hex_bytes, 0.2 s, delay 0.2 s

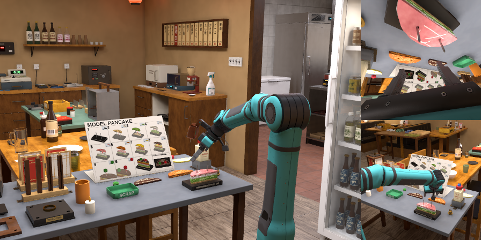R 74 521 1794, -58 80 16, -27 0 -96, 76. Base. Camera 645, 0 19 98, 100 -1 0

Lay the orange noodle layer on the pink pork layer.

7807E788698981D9FE4FD800800800
